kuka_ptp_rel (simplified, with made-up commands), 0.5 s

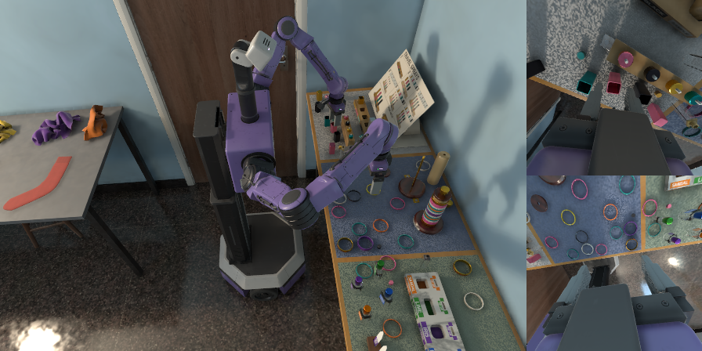R joints 146 55 56 105 -18 -120 82, 450 -270 314, 0 0 -100, 0 -100 0, 94. L joints 150 32 6 119 -38 -49 60, 436 300 75, 0 1 -100, 29 -96 0, 42. Torso joints 706. Base. Camera 139 -1011 1263, -4 64 -77, 100 -3 -9

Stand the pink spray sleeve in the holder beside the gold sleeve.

R: PTP_REL {A1 -0.13, A2 0.00, A3 0.01, A4 0.02, A5 -0.14, A6 0.12, A7 -0.06}
L: PTP_REL {A1 -4.69, A2 0.28, A3 0.43, A4 -0.67, A5 -4.61, A6 3.70, A7 2.00}
